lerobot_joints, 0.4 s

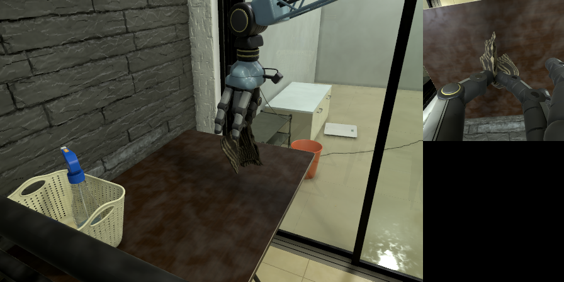R joints 13 66 -1 43 1 69 -93, 969 -211 963, 3 -1 -100, 18 98 -1, 0, tips 0 -11 177, 30 94 176, 0 12 179, -30 95 176. Torso joints 546. Camera 632 565 1299, 46 -78 -43, -87 -49 -5
{"j1.pos": 12.7, "j2.pos": 66.1, "j3.pos": -1.0, "j4.pos": 42.8, "j5.pos": 0.6, "j6.pos": 69.1, "j7.pos": -93.1, "grip.pos": 0, "thumb_x.pos": 0.0, "thumb_y.pos": -11.3, "thumb_z.pos": 176.8, "index_x.pos": 30.3, "index_y.pos": 94.2, "index_z.pos": 176.2, "middle_x.pos": 0.0, "middle_y.pos": 12.3, "middle_z.pos": 178.7, "ring_x.pos": -30.3, "ring_y.pos": 95.0, "ring_z.pos": 176.2, "t1.pos": 546.0}

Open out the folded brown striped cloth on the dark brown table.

{"j1.pos": 12.4, "j2.pos": 69.7, "j3.pos": -0.3, "j4.pos": 44.5, "j5.pos": -0.2, "j6.pos": 63.5, "j7.pos": -94.7, "grip.pos": 0, "thumb_x.pos": 0.0, "thumb_y.pos": 3.7, "thumb_z.pos": 170.0, "index_x.pos": 30.3, "index_y.pos": 94.2, "index_z.pos": 176.1, "middle_x.pos": 0.0, "middle_y.pos": -8.0, "middle_z.pos": 169.4, "ring_x.pos": -30.3, "ring_y.pos": 95.3, "ring_z.pos": 176.3, "t1.pos": 546.1}
